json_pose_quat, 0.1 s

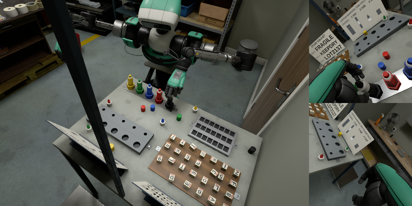R 549 -308 1062, 0 0 -100, 90 43 0, 17, tips 15 24 124, 15 69 125, 6 43 74, -10 40 66, -22 39 60. L 434 210 969, 0 -1 -100, -100 5 0, 36, tips 15 -21 124, 23 -73 126, 6 -72 125, -10 -40 66, -21 -39 59. Base. Camera 1084 399 1639, -61 -26 -75, -43 90 3
{"right": {"position": [0.549, -0.308, 1.062], "rotation": [0.000, 0.535, 0.845, 0.001], "gripper": 0.017, "thumb": [0.015, 0.024, 0.124], "index": [0.015, 0.069, 0.125], "middle": [0.006, 0.043, 0.074], "ring": [-0.010, 0.040, 0.066], "little": [-0.022, 0.039, 0.060]}, "left": {"position": [0.434, 0.210, 0.969], "rotation": [0.003, 0.688, -0.726, 0.004], "gripper": 0.036, "thumb": [0.015, -0.021, 0.124], "index": [0.023, -0.073, 0.126], "middle": [0.006, -0.072, 0.125], "ring": [-0.010, -0.040, 0.066], "little": [-0.021, -0.039, 0.059]}, "base": [0.000, 0.000, 0.000]}

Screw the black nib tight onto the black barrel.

{"right": {"position": [0.549, -0.309, 1.062], "middle": [0.006, 0.044, 0.075], "ring": [-0.010, 0.040, 0.065], "little": [-0.021, 0.039, 0.060]}, "left": {"rotation": [-0.001, 0.841, -0.542, 0.001]}}
